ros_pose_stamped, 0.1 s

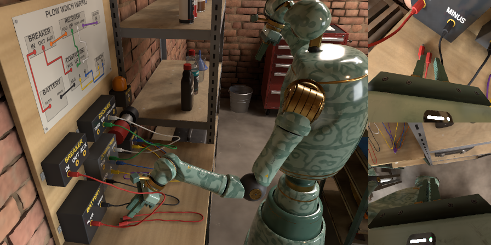R 264 -105 418, 32 12 -94, 35 -94 0, 6. L 521 538 37, 50 41 -76, 62 -78 0, 24. Base. Camera 64 1118 794, 35 -79 -50, -92 -40 0
right_pose: {position: {x: 0.2638, y: -0.1050, z: 0.4181}, orientation: {x: -0.969, y: -0.173, z: -0.172, w: 0.031}}
right_gripper: {position: 0.0061}
left_pose: {position: {x: 0.5212, y: 0.5380, z: 0.0372}, orientation: {x: -0.886, y: -0.310, z: -0.325, w: 0.115}}
left_gripper: {position: 0.0236}
base: {forward: 0.0000, left: 0.0000, turn_left: 0.000}

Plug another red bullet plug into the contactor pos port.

right_pose: {position: {x: 0.2639, y: -0.1051, z: 0.4181}, orientation: {x: -0.969, y: -0.173, z: -0.172, w: 0.031}}
right_gripper: {position: 0.0081}
left_pose: {position: {x: 0.5281, y: 0.5430, z: 0.0267}, orientation: {x: -0.883, y: -0.318, z: -0.324, w: 0.118}}
left_gripper: {position: 0.0186}
base: {forward: 0.0001, left: 0.0001, turn_left: 0.000}
